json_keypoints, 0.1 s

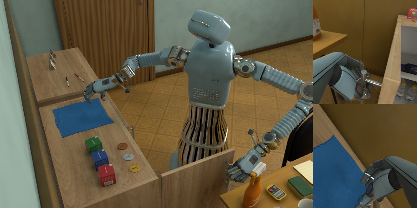R 340 -577 887, -22 -27 -94, 61 -79 9, 59, tips 16 51 128, 25 127 127, 6 127 127, -11 128 122, -27 131 106. L 462 198 706, -25 -60 -76, -96 25 13, 5, tips 14 -79 124, 25 -94 126, 7 -106 128, -11 -96 122, -28 -98 106. Camera 1497 187 1787, -77 -27 -57, -33 95 -1
{"right": {"points": [367.0, -544.4, 999.4, 316.2, -545.9, 883.7, 364.7, -608.4, 890.5], "thumb": [16.1, 51.0, 128.1], "index": [24.8, 126.9, 127.4], "middle": [6.4, 126.9, 127.2], "ring": [-11.2, 128.1, 122.4], "little": [-27.3, 130.9, 106.1]}, "left": {"points": [492.1, 270.6, 797.4, 449.6, 201.5, 708.1, 473.7, 195.3, 704.9], "thumb": [14.5, -78.6, 124.1], "index": [25.0, -94.4, 126.0], "middle": [7.3, -106.2, 127.9], "ring": [-11.3, -96.3, 121.9], "little": [-27.7, -98.4, 105.9]}}

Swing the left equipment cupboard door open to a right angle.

{"right": {"points": [370.0, -547.0, 991.2, 319.2, -548.3, 875.4, 367.5, -611.1, 882.2], "thumb": [16.1, 51.1, 128.1], "index": [24.7, 126.3, 127.3], "middle": [6.4, 126.8, 127.2], "ring": [-11.3, 128.5, 122.4], "little": [-27.2, 131.4, 106.4]}, "left": {"points": [492.3, 273.9, 798.7, 437.3, 207.4, 711.6, 485.9, 195.2, 704.9], "thumb": [15.1, -64.9, 126.6], "index": [25.5, -115.8, 127.0], "middle": [6.8, -118.2, 126.8], "ring": [-11.3, -112.3, 122.9], "little": [-27.7, -115.5, 106.9]}}
